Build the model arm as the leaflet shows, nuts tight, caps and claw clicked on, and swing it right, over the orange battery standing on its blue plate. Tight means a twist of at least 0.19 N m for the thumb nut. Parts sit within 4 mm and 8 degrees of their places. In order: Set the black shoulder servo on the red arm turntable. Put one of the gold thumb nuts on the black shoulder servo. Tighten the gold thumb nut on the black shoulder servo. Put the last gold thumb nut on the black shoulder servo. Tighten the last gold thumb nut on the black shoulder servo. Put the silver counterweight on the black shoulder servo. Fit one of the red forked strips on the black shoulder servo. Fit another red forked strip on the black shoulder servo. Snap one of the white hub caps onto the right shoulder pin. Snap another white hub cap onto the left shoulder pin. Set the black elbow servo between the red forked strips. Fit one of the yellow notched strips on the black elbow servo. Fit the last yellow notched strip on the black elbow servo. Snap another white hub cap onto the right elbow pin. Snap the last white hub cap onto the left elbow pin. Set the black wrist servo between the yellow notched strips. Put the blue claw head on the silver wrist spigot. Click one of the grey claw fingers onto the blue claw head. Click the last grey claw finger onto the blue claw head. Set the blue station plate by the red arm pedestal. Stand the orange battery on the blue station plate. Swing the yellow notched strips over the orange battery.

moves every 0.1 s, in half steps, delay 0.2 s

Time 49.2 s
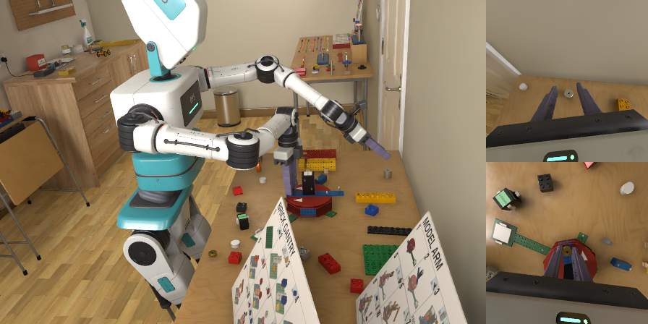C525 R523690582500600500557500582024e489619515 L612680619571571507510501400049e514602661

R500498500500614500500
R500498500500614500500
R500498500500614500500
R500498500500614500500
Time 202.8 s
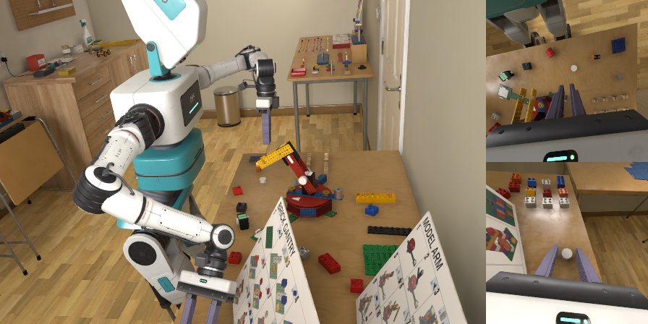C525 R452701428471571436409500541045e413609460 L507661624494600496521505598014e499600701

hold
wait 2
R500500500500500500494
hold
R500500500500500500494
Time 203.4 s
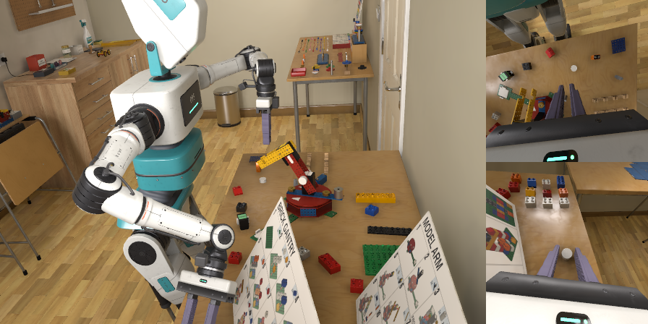C525 R452701428471571436409500541039e413609460 L507661624494600496521505598014e499600701

hold
R500500500500500500494
hold
R500500500500500500494
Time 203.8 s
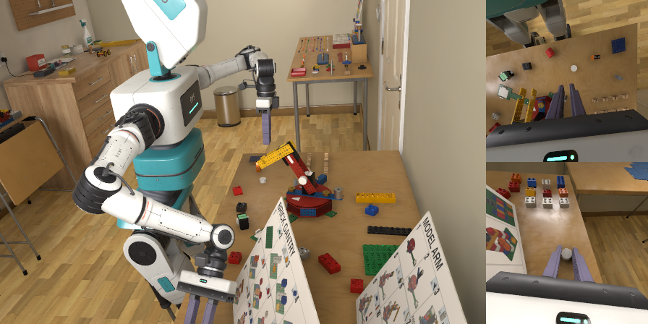C525 R452701428471571436409500541027e413609460 L507661624494600496521505598014e499600701

R500496500 L500502500499500502500
R499484502502500501500 L498518506502496509500
R500468508506502500500 L495536511506490516531
R502452528520506502500 L490552518507486525500
R508440550532510504500 L489562522507484533500
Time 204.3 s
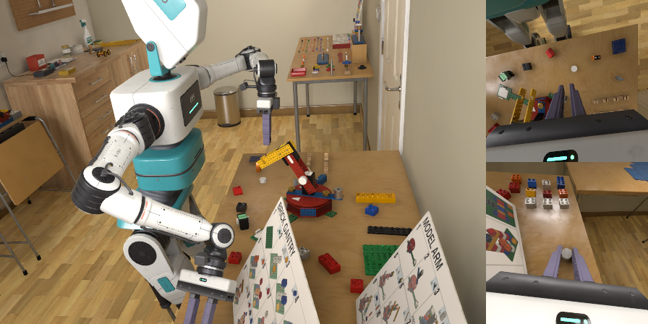C525 R452700428471571436409500541026e411609460 L507662625491600496519505598014e499601701

R514436579539514503500 L489574524507480540500
R520438600543516503500 L485580523506478542500
R527444611544514501500 L482580519505478539500
R532450616542512500500 L481574513502482534500
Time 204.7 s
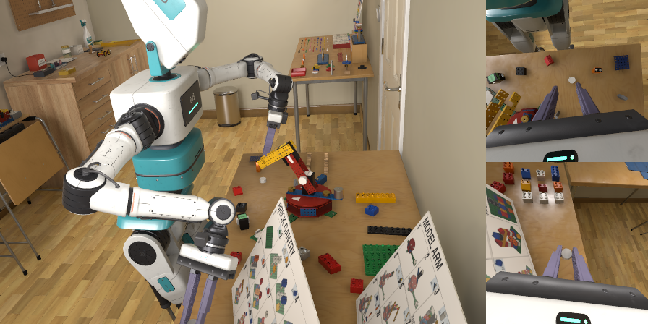C525 R454687439466583455412489546026e405609461 L504676629467594499506503600045e500609700

R535456619537512501500 L484560506499488523500e500530494
R539460620536514498500 L487544502501494511500
R543464622536512498500 L494524500501498502500
R544466622537512496500
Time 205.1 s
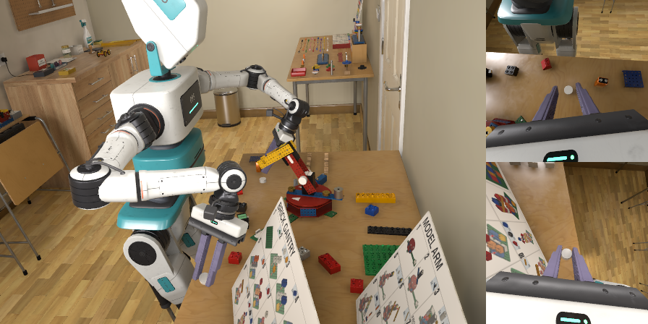C525 R461676464464592485416475549026e411606460 L500692632444583495492500600045e500619698

R544470622535512496500 L500500500
R547472621533512495500
R551474622533512495500
R553478621531512495500
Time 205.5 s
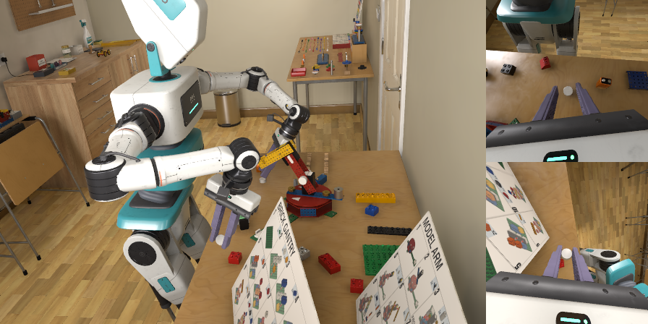C525 R470668491467594512419465548026e421603460 L499695632443582495491500600045e500620698

R553480621531510495500e551482511
R553480621529510494500
R556482619530512492500
R556486619530512492500
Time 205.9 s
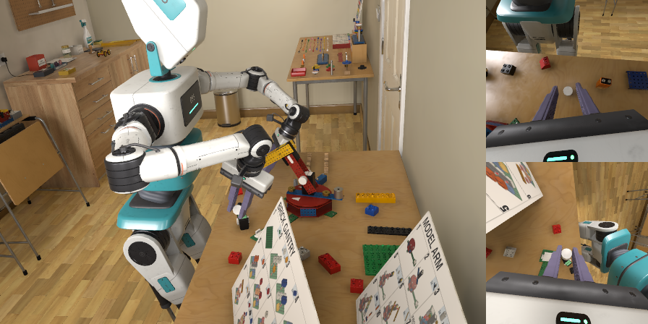C525 R482663517472589535421458545026e432599462 L499695632443582495491500600045e500620698

R558486618530512492500
R558488618528510492500
R561490617528510490500
R559490614528512490500
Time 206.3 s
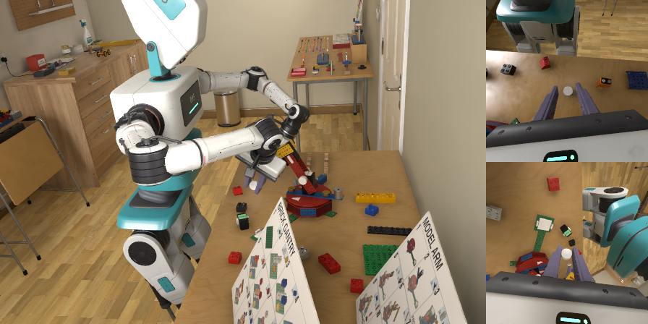C525 R494659543480581555422453541026e444599466 L499695632443582495491500600045e500620698

R555492607526512491500
R549494594524510490500
R538498574521508492500e532516520
R528498552516508494500
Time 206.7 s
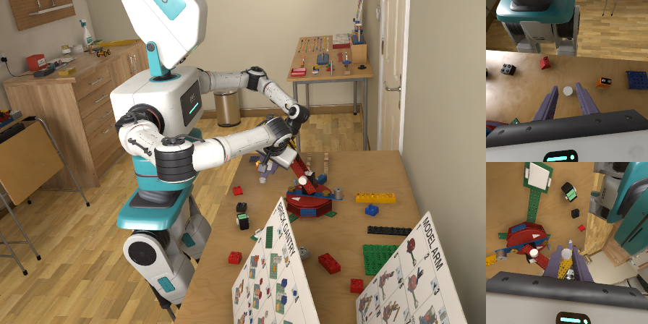C525 R507657567490570571421451537026e456602471 L499695632443582495491500600045e500620698

R515500527
R505502510
hold
R500502500
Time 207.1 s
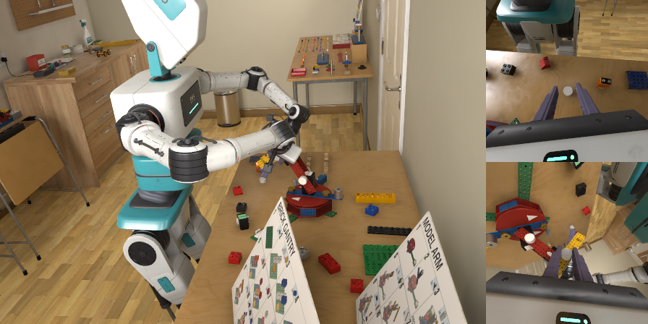C525 R513656579496562578421450535026e462604475 L499695632443582495491500600045e500620698

L500502500
L496514501500498500500
L492526500
L490530499
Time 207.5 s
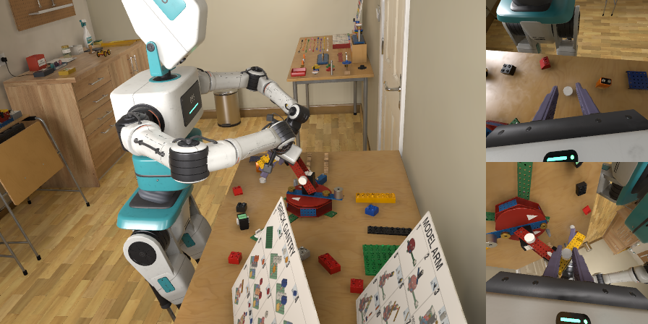C525 R513656579496562578421450535026e462604475 L499695632443582495491500600045e500620698

L492528500
L496516501
hold
hold
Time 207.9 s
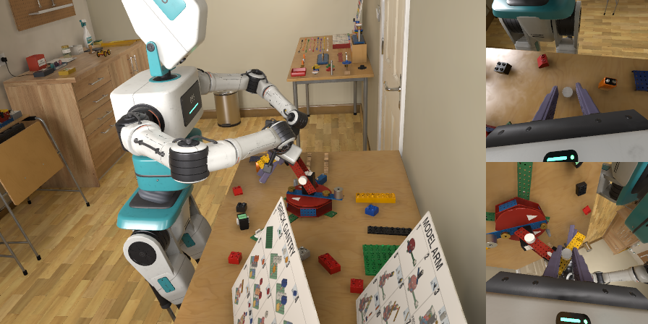C525 R513656579496562578421450535026e462604475 L497701632443582494490500599045e500623698

L500500500499500502494
hold
hold
hold
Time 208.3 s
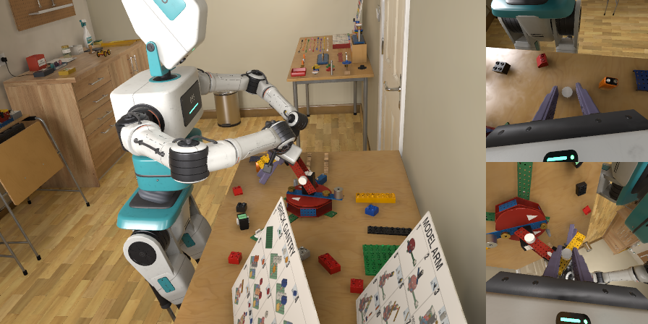C525 R513656579496562578421450535026e462604475 L497702632442582494490500599045e500623698

L498500499500500500494
hold
L500500500500500500494
hold
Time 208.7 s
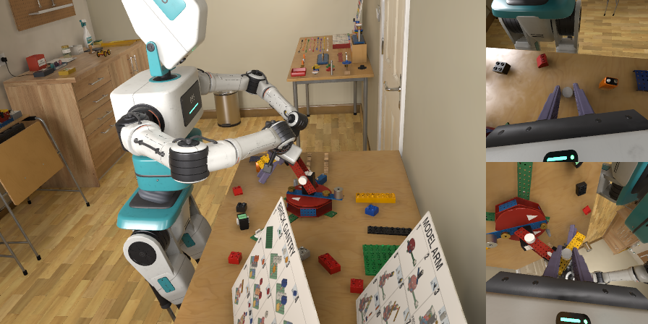C525 R513656579496562578421450535026e462604475 L497701632442582494490500599033e500623698

L500500500500500500494
hold
L500498500500500500494
L501486498502496501500
L501474498503492503500
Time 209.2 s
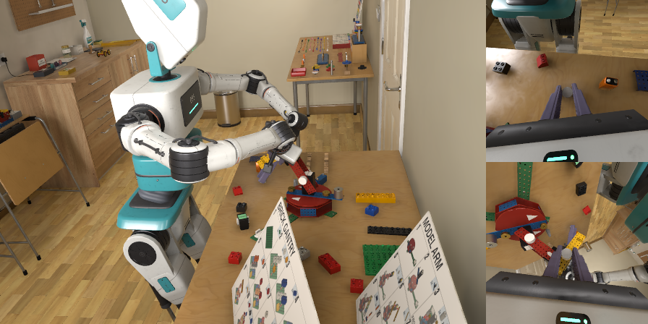C525 R513656579496562578421450535026e462604475 L497701632442582494490500599026e500623698

L497474495510480509500
L497476491518466516500
L498472485524454524500
L498466480529446528500
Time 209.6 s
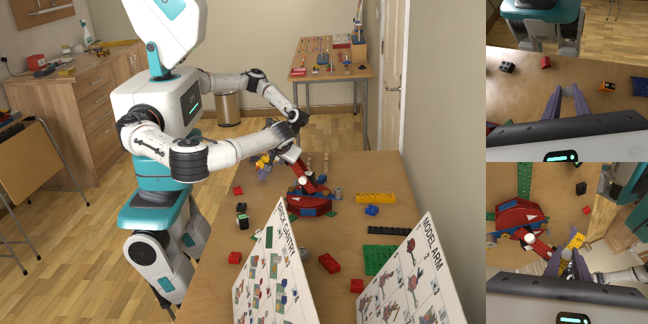C525 R513656579496562578421450535026e462604475 L497697632440580493482496598026e500622698

L498464479531442530500e502490499
L500464479532440531500
L503464478532438533500
L505464476532438533500
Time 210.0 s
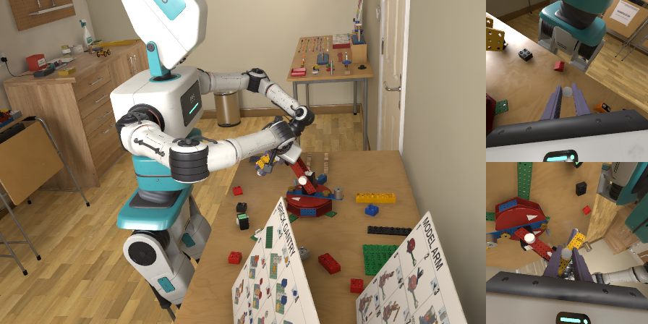C525 R513656579496562578421450535026e462604475 L496690628430570483449469580026e501621697

L509466476533440535500
L511466476533442535500
L513466477533442535500
L516468476533442537500e488486519
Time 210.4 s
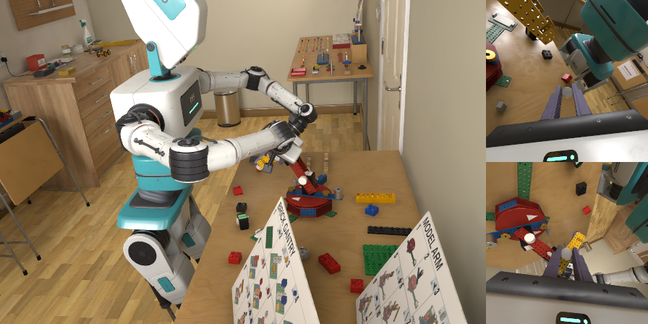C525 R513656579496562578421450535026e462604475 L498682622426558465433437539026e500620699

L518468474532442539500e488484519
L520468475532442539500e487480521
L524470476532444539500e485482523
L527470475531444541500
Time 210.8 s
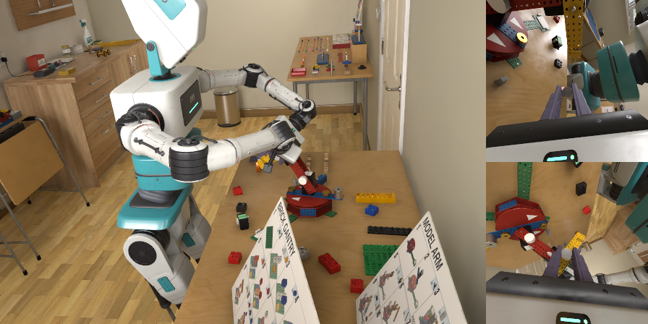C525 R513656579496562578421450535026e462604475 L501675617431549447447416492026e497617703

L528472475533444543500
L530472478533444543500
L532474478531444543500
L534474477530444545500
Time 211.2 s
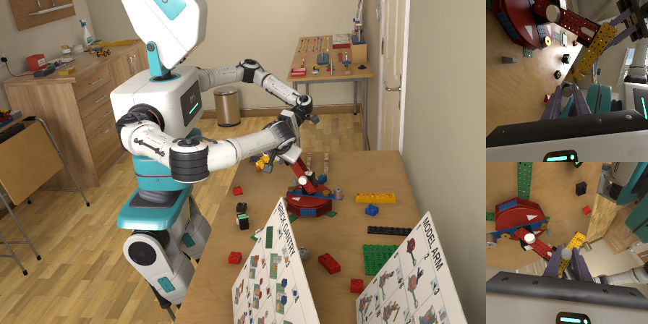C525 R513656579496562578421450535026e462604475 L507668611443545431487412454026e494613708

L534476477530444545500
L534476477530444545500
Re499500502 L534476477528446546500e497460503
L532478476526448545500
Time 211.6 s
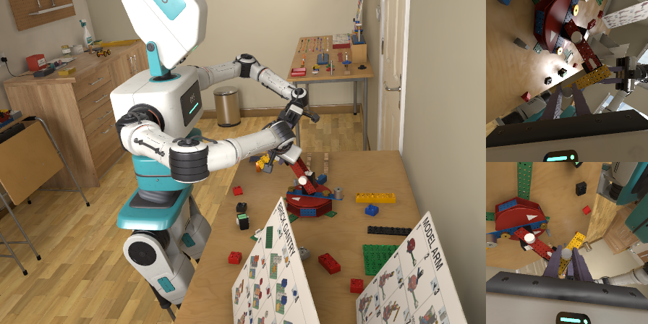C525 R513656579496562578421450535026e462604475 L514663606460546421538430440026e491608711

L528482477524454539500
L521486479518462531500
L512490481512474522500
L505494483507484512500
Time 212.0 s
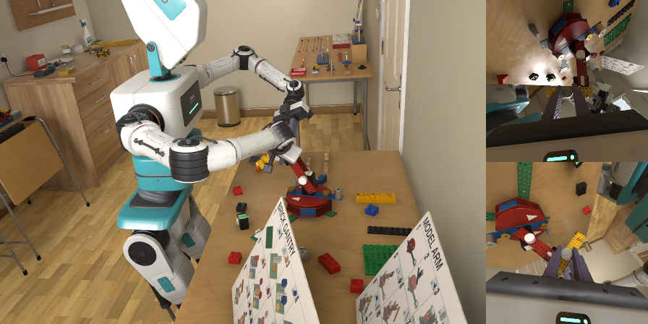C525 R513656579496562578421450535026e462604475 L521658601476552418579461452026e491600711

L501498490503494505500
hold
L500500500
hold
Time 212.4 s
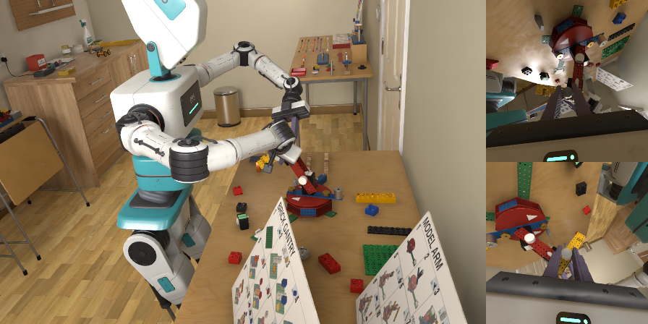C525 R513656579496562578421450535026e462604475 L523656597481555419588473461026e492596709

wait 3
L500500500502498501500
R501498502 L501502498
R502498507 L498502493
R503500509 L497500491
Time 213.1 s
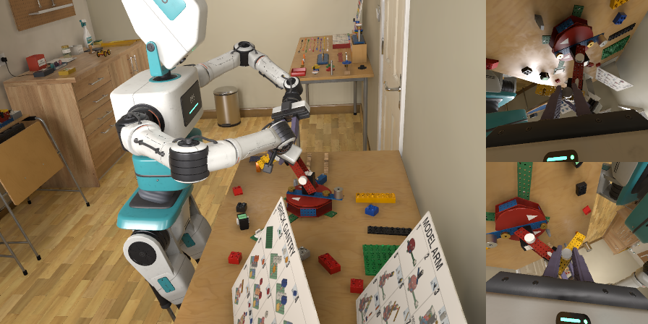C525 R513656579496562578421450535026e462604475 L523656597481555419589474462026e492596709

R503500509 L495500490
R503500509 L495500490
R505500510 L495500490
R505500510 L497500491
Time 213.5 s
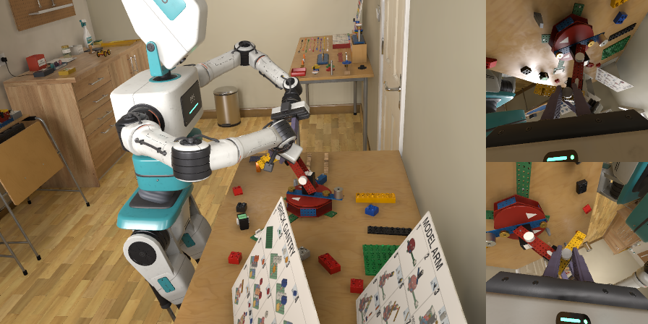C525 R514656581496562578421450535026e463604476 L522657596481556419589474462026e493595708

R503500509 L497500491
R505498512 L493500488
R507498517 L491500483500500500500
R509498519 L489500480
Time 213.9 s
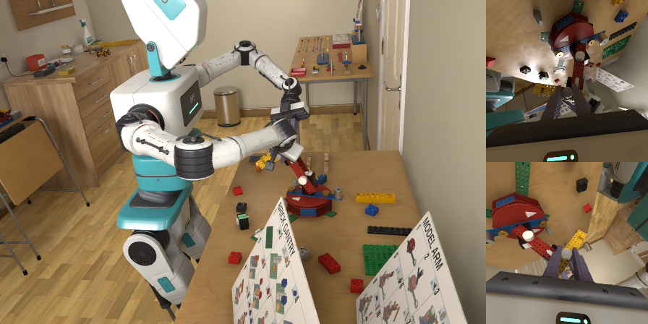C525 R514656582496562578421450535026e464604477 L522657595482556419589474462026e493595708

R500500500500500500500 L500500500500500500500
R501500498502500499500
hold
hold
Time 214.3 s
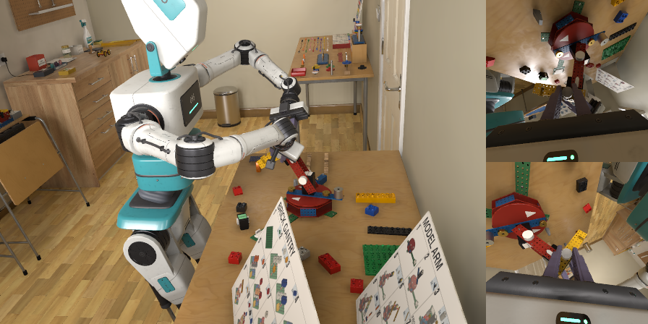C525 R514656583495563578421450535026e465603477 L521656594482557420589474462026e493594708

hold
hold
R499498498 L501500504498502501500
R497498495 L502500507
R498500493501500498500 L504500507500500500500
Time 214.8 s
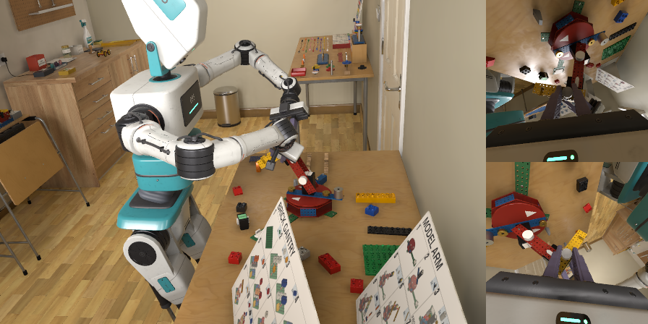C525 R514656583495562578421450535026e465604477 L521657594482556419589474462026e493595708

R497500491 L503500509
hold
hold
R500500494 L504502507
